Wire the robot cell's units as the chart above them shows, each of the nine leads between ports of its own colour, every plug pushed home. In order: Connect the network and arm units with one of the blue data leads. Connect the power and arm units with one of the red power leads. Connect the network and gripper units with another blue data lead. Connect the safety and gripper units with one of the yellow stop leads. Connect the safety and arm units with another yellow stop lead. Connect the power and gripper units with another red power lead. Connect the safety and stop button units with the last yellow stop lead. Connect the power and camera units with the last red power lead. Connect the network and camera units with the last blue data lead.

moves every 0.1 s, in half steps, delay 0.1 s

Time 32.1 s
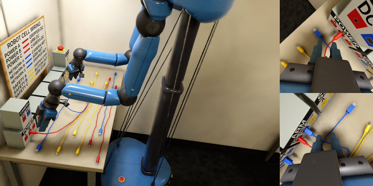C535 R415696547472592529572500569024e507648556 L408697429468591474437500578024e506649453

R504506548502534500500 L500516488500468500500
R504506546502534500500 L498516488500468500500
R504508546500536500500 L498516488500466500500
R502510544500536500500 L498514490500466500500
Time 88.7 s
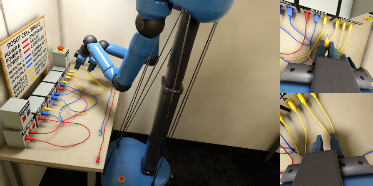C535 R441693574464591519546500589022e540648561 L423673543460589521504479598012e498645475

R570500499500534500500 L496498550
R566502502500534500500 L485498575
R566502502500534498500 L475500589
R574502501498534498500 L483502597
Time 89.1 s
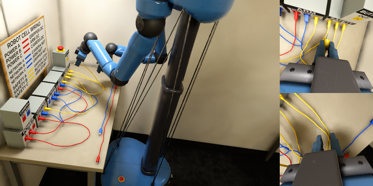C535 R458693574470591528568500574022e554644564 L420673556460589521504479598012e494642482

R576500499498530500500 L493506596
R566500500500524500500 L481514585
R550500498500518500500 L462522565
R526500499 L455526538
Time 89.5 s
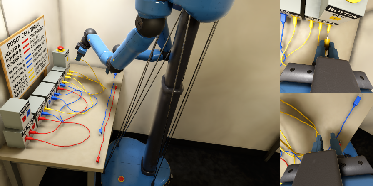C535 R473693574476591533582501558022e564639570 L416676576460589520504480598012e487632497

R506500500 L458524512
L474514499
hold
L500500498
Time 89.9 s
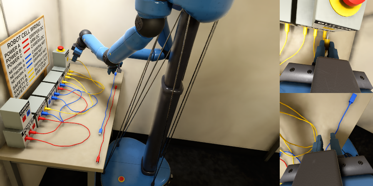C535 R474693574477591533583501556022e566638571 L409680579460589521504479598012e481626503

hold
hold
hold
L492502500
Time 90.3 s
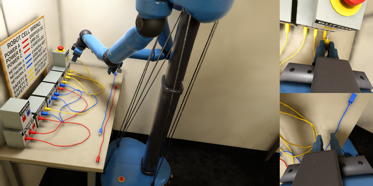C535 R475693574477591533583501556022e566638571 L409680579460589521504479598012e481626503

L486502501
L482500501
L482498501
L482498501
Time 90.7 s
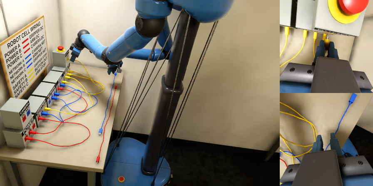C535 R475693574477591533583501556022e566638571 L406680579460589521504479598012e479624504

L478498501
L472498501
L470500501
L472500503
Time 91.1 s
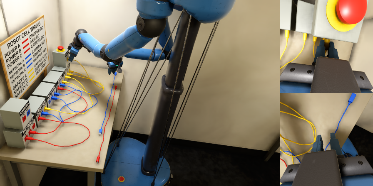C535 R475693574477591533583501556022e566638571 L403680579461590521504479598012e476621505

hold
hold
L482500503
L492500502
L504500502
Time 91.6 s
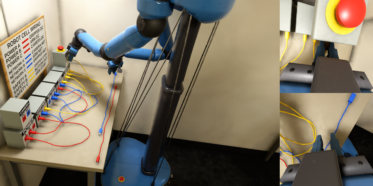C535 R475693574477591533583501556022e566638571 L402680579461590521504479598012e475620506

L506500500
hold
hold
hold
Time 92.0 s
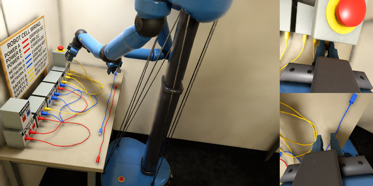C535 R474693574477592533583500556022e566638571 L402680579460589521504479598012e477622505

L502498500 B500500500
hold
hold
hold
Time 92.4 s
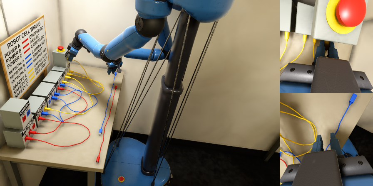C535 R474693574477592533583501556022e566638571 L402680579460589521504479598012e476622505

L502498500500500500510
hold
hold
hold
hold
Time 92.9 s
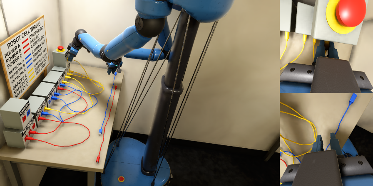C535 R474693574477592533583501556022e566638571 L402680579460589521504479598019e476622505

hold
hold
L510484500
L524462499500498500500
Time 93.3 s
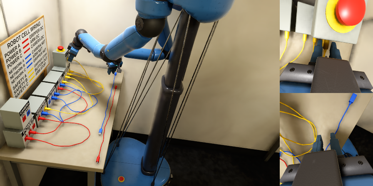C535 R474693574477591533583501556022e566638571 L403680579460589521504479598022e477622505

L548454496498490500500
L570458494496480500500
L581470477496476500500
L583482457496474500500
